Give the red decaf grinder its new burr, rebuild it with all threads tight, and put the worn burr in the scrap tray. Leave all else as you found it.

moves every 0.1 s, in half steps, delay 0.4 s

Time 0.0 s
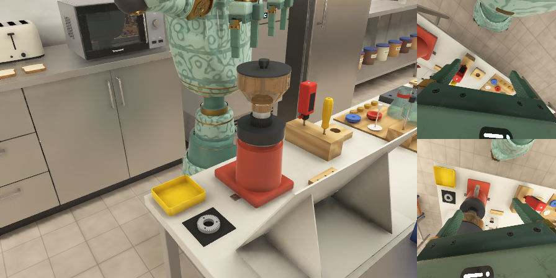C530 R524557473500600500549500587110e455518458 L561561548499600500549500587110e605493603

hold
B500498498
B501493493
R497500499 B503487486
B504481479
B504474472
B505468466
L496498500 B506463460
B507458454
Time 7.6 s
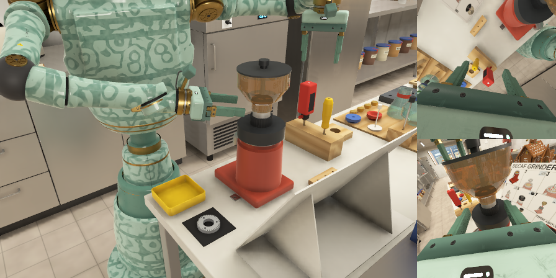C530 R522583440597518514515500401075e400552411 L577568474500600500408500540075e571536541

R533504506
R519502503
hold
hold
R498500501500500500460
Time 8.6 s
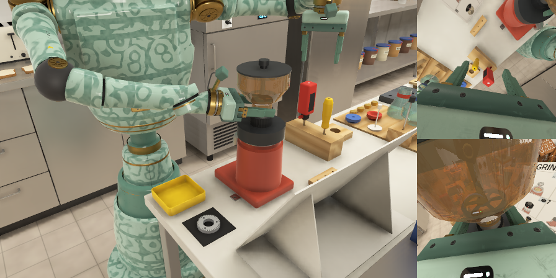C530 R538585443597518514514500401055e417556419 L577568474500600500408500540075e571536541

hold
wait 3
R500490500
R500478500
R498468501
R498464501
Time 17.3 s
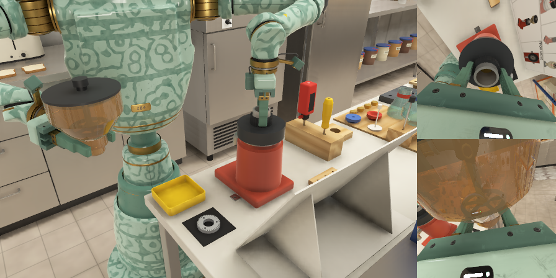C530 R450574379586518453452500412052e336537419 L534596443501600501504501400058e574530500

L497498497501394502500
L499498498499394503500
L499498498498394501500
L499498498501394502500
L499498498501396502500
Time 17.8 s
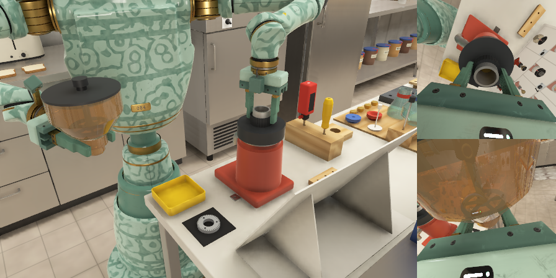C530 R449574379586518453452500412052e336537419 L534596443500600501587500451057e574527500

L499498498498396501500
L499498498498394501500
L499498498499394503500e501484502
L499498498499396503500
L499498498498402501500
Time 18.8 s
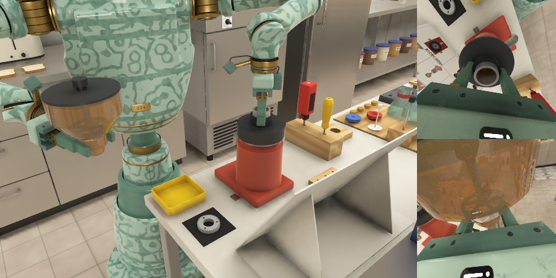C530 R449574379586518453452500412052e336537419 L533596442500600501509499600057e573522499

L500498500499478498500
L500498500499478498500
Re500498500 L495500498500478500500e494474492
L496500500500476500500e482424477
L500500500500472500500e468390470
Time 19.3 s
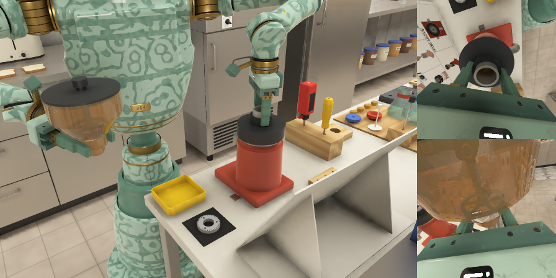C530 R449574379586518453452500412052e336537419 L533596442500600501484499599057e573522499

L504498500500480500500e473422481
hold
hold
L504498498
hold
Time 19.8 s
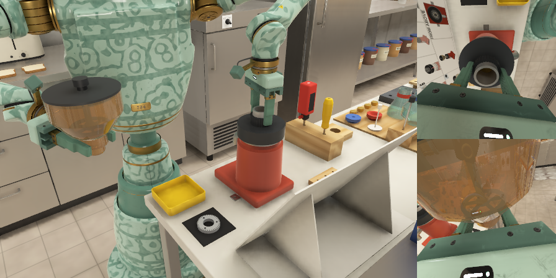C530 R449574379586518453452500412052e336537419 L533596442499600500462499592057e569508495

hold
hold
L504498498499500498511
hold
hold
hold
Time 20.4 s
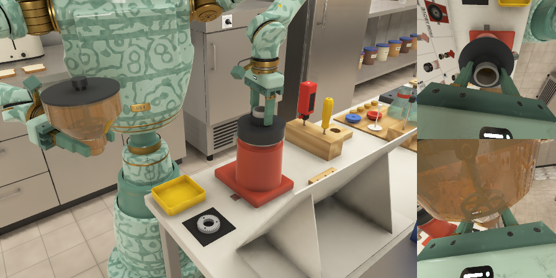C530 R449574379586518453452500412052e336537419 L533596442499600500460499592057e568504494

L499500503502524499500e509520505
L499500503502568499500e521556515
L500500500500598500500e523572519
L501500502500606500500e518564516
L501498502500606500500
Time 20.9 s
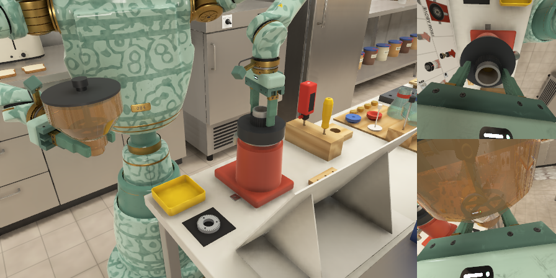C530 R449574379586518453452500412052e336537419 L534596442500600500460500592068e568504494

L500498500500606500500
L498500501500606500500
L501500502499606498500
L500500500499606498500
L500500500501608497500
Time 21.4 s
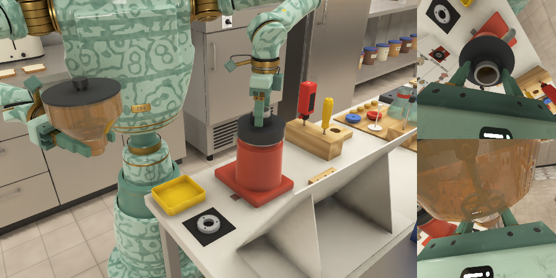C530 R449574379586518453452500412052e336537419 L534596442500600501543499590068e572519498

L500498500502608499500
L501498502500606500500
L499500503500606500500
L499500503499606498500e501504502
L500498500499606498500
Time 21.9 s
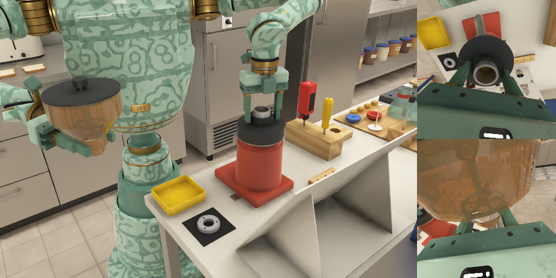C530 R449574379586518453452500412052e336537419 L534596442501600501600499509068e573522499

L500498500499606498500
L500500500499606498500
L500500500501606497500
L500500500501606497500
L498500501500606500500
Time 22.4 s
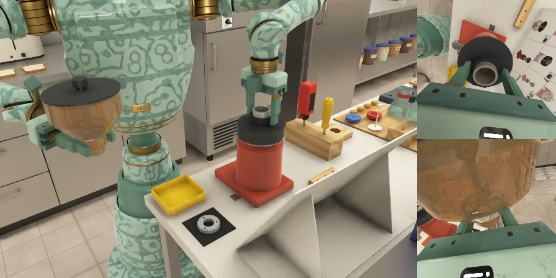C530 R449574379586518453452500412052e336537419 L534596442501600500559499420068e573525499

L499498503500608500500e499506503
L501498502500608500500
L500500500500582500500
L500500500499538498500
L500498500497508499460
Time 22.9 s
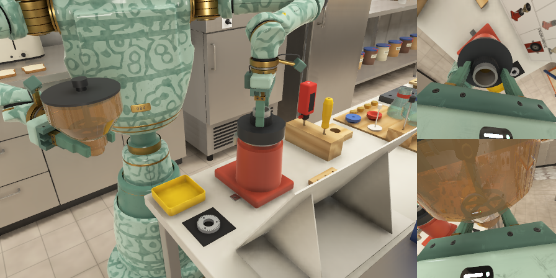C530 R449574379586518453452500412052e336537419 L534596442501600500462500407068e574528500

L499498503498500501460
L499500503501498502460
L499500503501498502490
L499500503500500500490
L499500503500500500490
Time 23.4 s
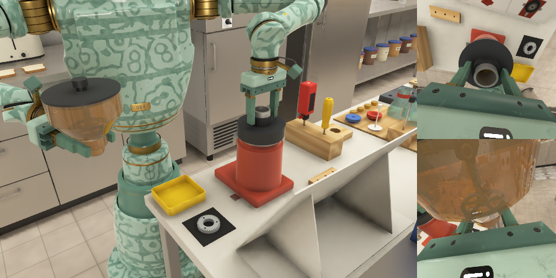C530 R449574379586518453452500412052e336537419 L534596442501600499417500444058e574529501

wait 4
L499500503500454500500
L499500503501410502500
L499500503499396503500e499486498
L498500501499396503500
L497500499498396501500
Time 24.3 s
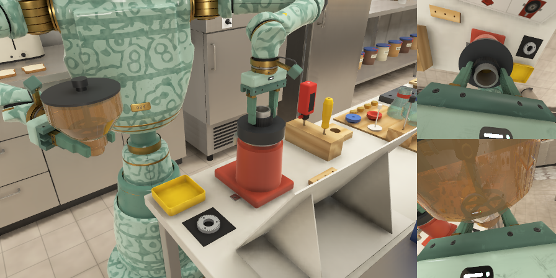C530 R449574379586518453452500412052e336537419 L534596442501600499417500444059e574529501

L497498499498396501500
L497498497498396501500
L497498497496396502500
L498498494496396502500
L498498494496394502500
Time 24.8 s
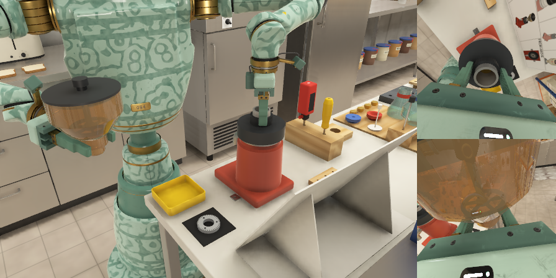C530 R450574379586518453452500412052e336537419 L534596442502600501498501400059e573526500

L499498492498394501500e497488493
L499498492498396501500e497486493
L501498491496396500500e498486496
L502498490496396500500
L502498490497394499500
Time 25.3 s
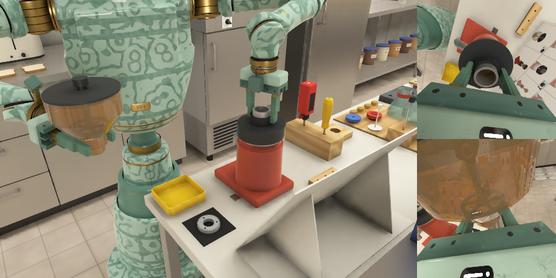C530 R449574380586518453452500412052e336537419 L534596443501600502584500445059e573524499

L505498491497394499500
L505498491497396499500
L505498491497396499500
L508498492497396499500
L508498494497398499500
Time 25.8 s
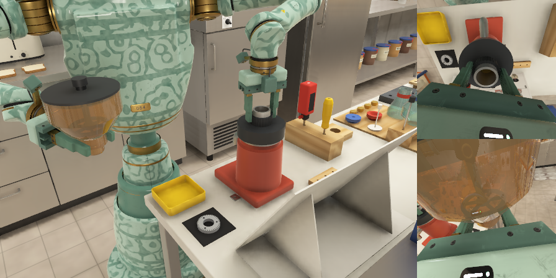C530 R449574380586518453452500412052e336537419 L533596443500600502591499542059e573521498

L508498494497416499500e498488501
L509498496497436499500e498488501
L507498497497444499500e498488501
L508498499499452498500e494468496
L508498499499474498500e490464491
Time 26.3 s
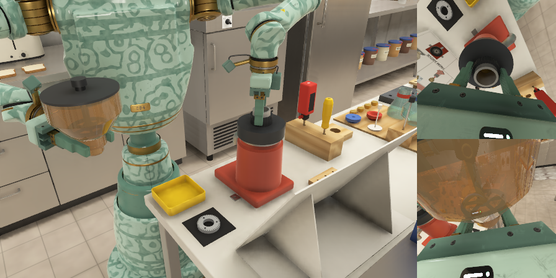C530 R449574379586518453452500412052e336537419 L532596443499600502514498599059e573519498

L509498501499492498500
hold
hold
L509498501498500496510
hold
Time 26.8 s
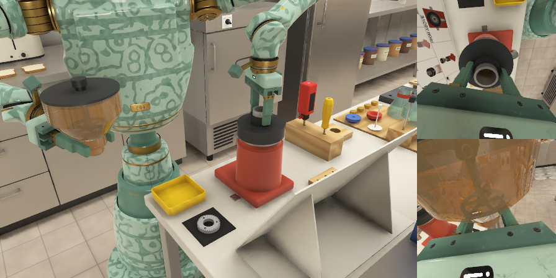C530 R449574379586518453452500412052e336537419 L532596442498600501467499594059e571513497

hold
hold
L497500499500514500500
L497500499500556500500e504522500
L500500500500590500500
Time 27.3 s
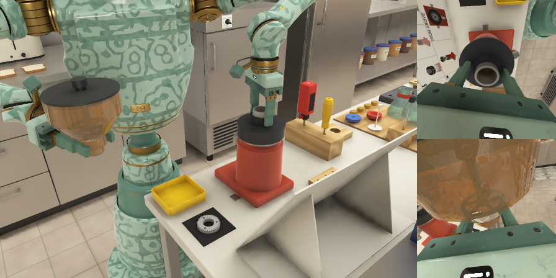C530 R449574379586518453452500412052e336537419 L533596442499600501466499594069e571512497

L501500502499602498500
L501498502499604498500
L500498500502606499500
L500500500502606499500
L498500501500604500500
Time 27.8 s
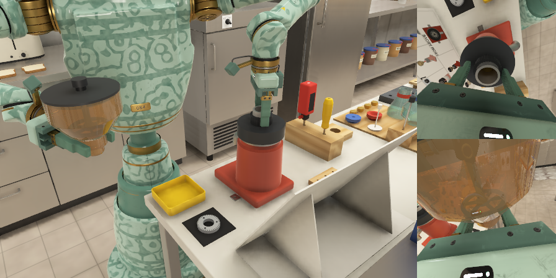C530 R449574379586518453452500412052e336537419 L534596442499600501504499600069e572516498

L499500503499604498500
L499498503499606498500
L500498500500606500500
L500500500502604499500e503504501
L501500502501604497500
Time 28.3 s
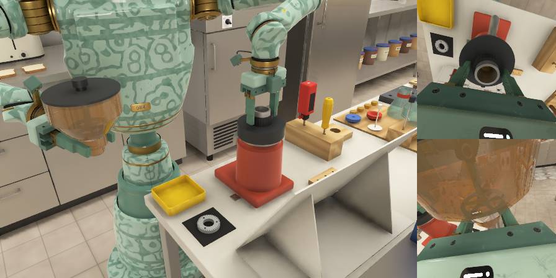C530 R449574379586518453452500412052e336537419 L534596442500600501587499550069e573519498

L500498500499604498500
L500498500500604500500
L501500502500606500500
L501500502499606498500
L500500500499604498500e502502504
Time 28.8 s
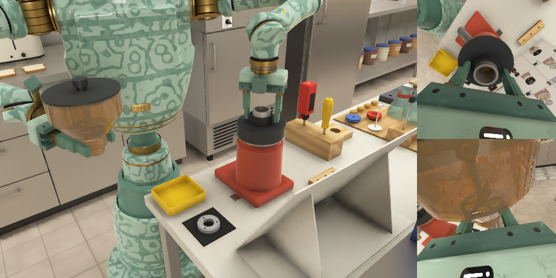C530 R449574379586518453452500412052e336537419 L534596442502600501588499453069e573522498

L500500500499604498500
L500498500499604498500
L499500503502604499500
L499500503502606499500
L500498500499592498500
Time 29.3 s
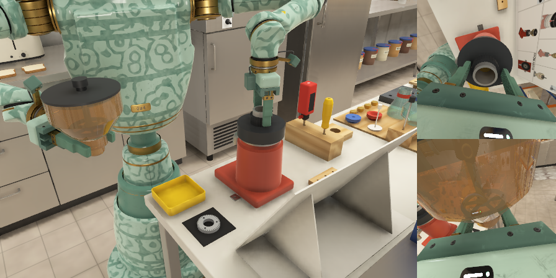C530 R449574379586518453452500412052e336537419 L534596442501600500507500400069e573525500

L500498500498550501500
L500500500500516500460
L501500502500502500460
L501498502500498500460
L498498501500498500490
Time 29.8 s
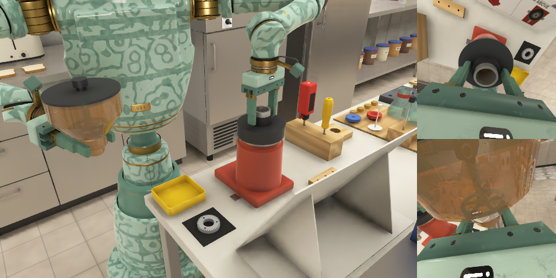C530 R449574379586518453452500412052e336537419 L534596442501600499421500438069e574528500

L498498501500500500490
L498498501500500500490
hold
hold
hold
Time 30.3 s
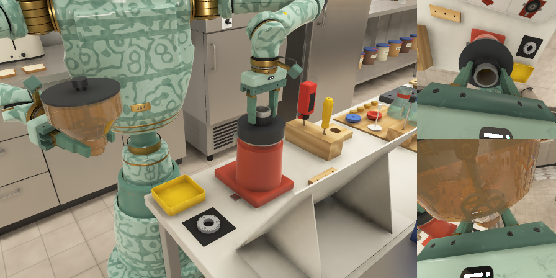C530 R449574379586518453452500412052e336537419 L534596442501600500417500444058e574528500

hold
L498498501498454501500
L499498503498410501500e500488500
L498498501499396503500
L498498501499396503500
L497498499499396503500
L497498497499396503500
L497498497496394502500
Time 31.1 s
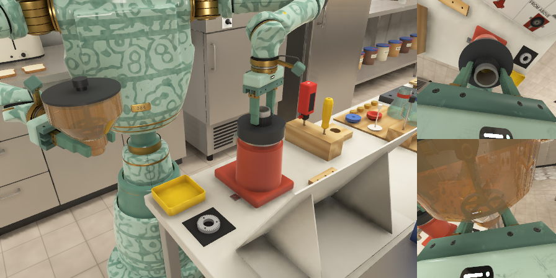C530 R449574379586518453452500412052e336537419 L534596442502600499441500419058e574527500

L496498495496394502500e499484498
L498498494496396502500
L498498494496396502500
L500498494496394502500
L500498494496394502500
